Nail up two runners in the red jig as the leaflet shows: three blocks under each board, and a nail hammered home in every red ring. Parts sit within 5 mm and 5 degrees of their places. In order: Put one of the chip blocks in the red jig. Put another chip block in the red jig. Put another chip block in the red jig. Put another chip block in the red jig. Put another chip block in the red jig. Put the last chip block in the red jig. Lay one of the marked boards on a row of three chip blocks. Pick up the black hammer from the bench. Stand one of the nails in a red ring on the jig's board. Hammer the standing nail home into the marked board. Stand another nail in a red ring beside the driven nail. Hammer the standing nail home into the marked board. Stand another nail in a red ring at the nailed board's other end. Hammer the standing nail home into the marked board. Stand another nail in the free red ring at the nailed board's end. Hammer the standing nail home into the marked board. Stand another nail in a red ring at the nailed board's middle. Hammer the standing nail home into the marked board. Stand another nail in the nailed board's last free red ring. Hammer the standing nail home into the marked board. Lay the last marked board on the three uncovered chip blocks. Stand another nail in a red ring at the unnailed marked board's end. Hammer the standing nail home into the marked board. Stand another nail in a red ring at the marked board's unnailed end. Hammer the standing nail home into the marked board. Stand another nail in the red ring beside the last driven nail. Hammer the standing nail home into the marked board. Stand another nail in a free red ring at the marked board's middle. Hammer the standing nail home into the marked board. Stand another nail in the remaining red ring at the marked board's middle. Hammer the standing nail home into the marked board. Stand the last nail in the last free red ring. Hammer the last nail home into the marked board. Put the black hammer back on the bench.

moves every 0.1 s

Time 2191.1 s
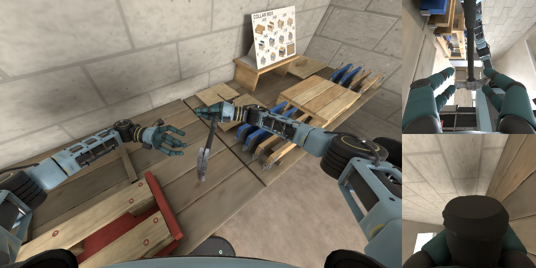C551 R500601368401502517501600494000t518523627i519532641m481509639r481489640e588574294 L482602324597500475500400500049t519533631i519467631m481468631r481533631e395583271 E500550

R500498498495500500500m500490498
Rm500491498
hold
Rm500490498
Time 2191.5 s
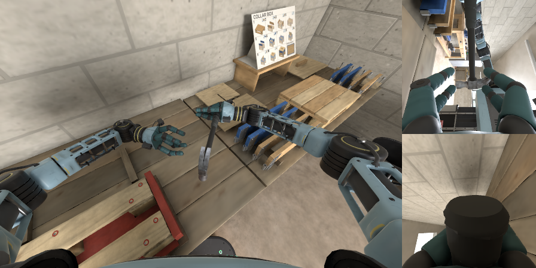C551 R500601368401502517500600494000t518523627i519532641m481513640r481489640e588574294 L482602324597500475500400500049t519533631i519467631m481468631r481533631e394583271 E500550

Rm500490498
Rt501533463 L502499498
L509500497
L518500495
R500499501497502497500 L530501493500499501500
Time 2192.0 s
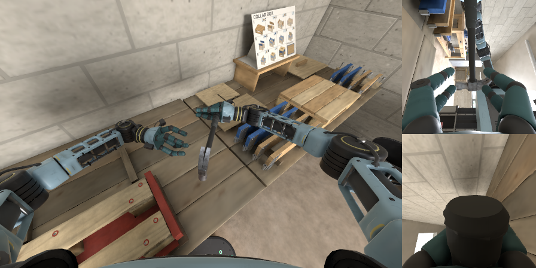C551 R500601368401502517500600494000t519523627i519532641m481514640r481489640e588574294 L484602324597499475499400500049t519533631i519467631m481468631r481533631e395584272 E500550

R500500503499503496500t500533463 L537500491
Rm500488497 L529500492
L515499495
hold
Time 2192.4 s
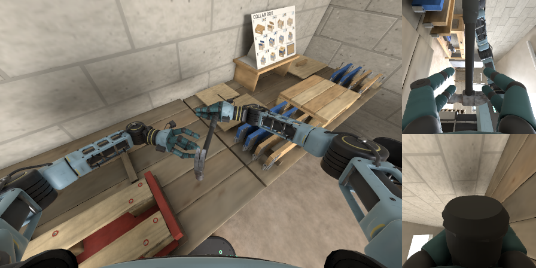C551 R499602369402504520503600497000t519523627i519532641m481512640r481489640e588574294 L494603322597500476500400500049t519533631i519467631m481468631r481533631e398586273 E500550

R500498499495500499500m500486496
hold
Rm500487496
Rm500490497 L501500499t500495500i500505500m500505500r500495500
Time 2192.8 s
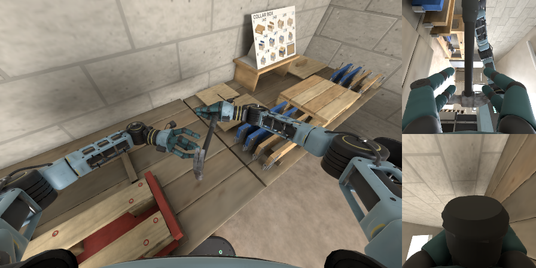C551 R499602369402505520504600497000t519523627i519532641m481507638r481489640e588574294 L494603322597500476500400500049t519533631i519467631m481468631r481533631e398586273 E500550

L505500498
Rt499533463 L510500496t500495500i500505500m500505500r500495500
Rm500492498 L518499493501500500500t500499500i500502500m500501500r500499500
L523499491t500492498i500512497m500511497r500489497
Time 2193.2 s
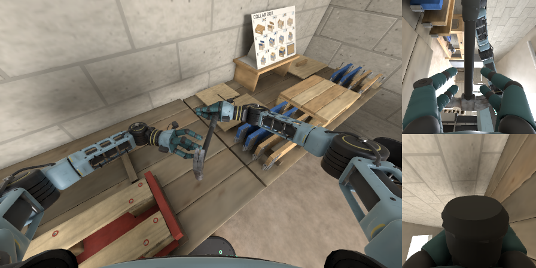C551 R499602369402505520504600497000t518523627i519532641m481507638r481489640e588574294 L497603321597500476500400500039t519528631i519472631m481472631r481528631e399587274 E500550

Rm500493499 L519499492t500497500i500503500m500503500r500497500
Lt500493499i500511498m500510498r500489498
Rt500533463 Lt500502501i500497501m500498501r500502501
Lm500497501
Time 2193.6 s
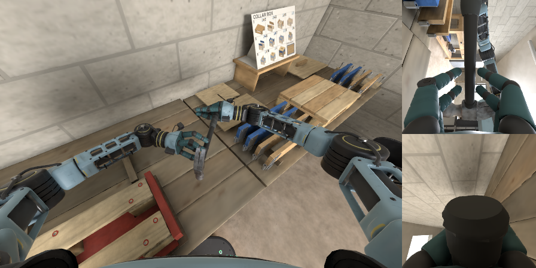C551 R499602369402505520504600497000t518523627i519532641m481511640r481489640e588574294 L502603320597500476500400499026t519522631i519480630m481479630r481520630e401588275 E500550

Li500495501
hold
L502499498
Rm500487497 L503498498t500495500i500505500m500505500r500495500
